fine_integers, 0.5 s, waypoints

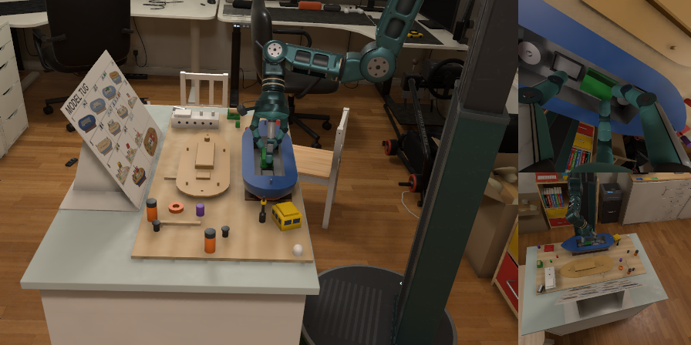R 390 99 84, 1 -1 -100, 29 -96 1, 52, tips 0 -70 153, 19 11 155, -10 6 152. Base. Camera 102 1292 716, 22 -83 -51, -96 -28 6
38958,9863,8364,30977,4543,200,5196,0,-6952,15297,1854,1070,15506,-1032,596,15172,0,0,0

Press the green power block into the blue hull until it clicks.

38770,10778,6436,31061,4820,25,5062,0,-6942,15297,1447,859,15387,-1267,716,15340,-3,0,32
